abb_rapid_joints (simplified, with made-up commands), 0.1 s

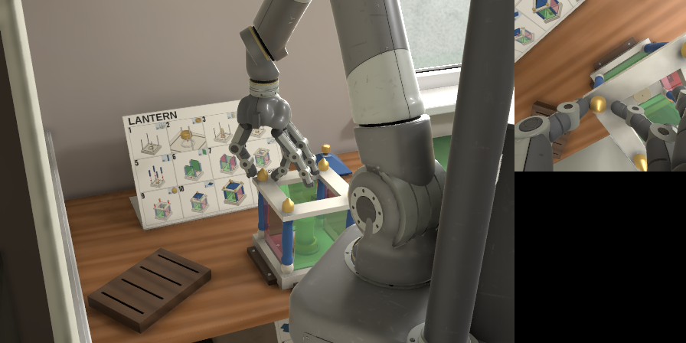R joints 28 18 -9 116 -11 55 113, 442 -270 202, 0 0 -100, -97 -24 0, 31, tips 0 -29 176, 30 106 171, 0 26 178, -30 106 170. Torso joints 776. Base. Camera -166 780 793, 46 -77 -44, -86 -51 -1
MoveAbsJ [27.7,17.6,-8.6,115.7,-11.0,54.8,113.1], v10, fine, tool0;
g_MoveTo 31.4;
Set_thumb [0.0,-29.0,175.8];
Set_index [30.3,105.6,170.6];
Set_middle [0.0,25.7,178.2];
Set_ring [-30.3,105.8,170.4];
Set_torso [775.7];
Set_base [0.0,0.0,0.0];

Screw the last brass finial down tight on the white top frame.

MoveAbsJ [31.4,17.6,-4.5,115.5,-12.7,54.8,89.0], v200, fine, tool0;
g_MoveTo 31.1;
Set_thumb [0.0,-28.3,175.7];
Set_index [30.3,120.6,160.6];
Set_middle [0.0,26.3,178.2];
Set_ring [-30.3,119.8,161.4];
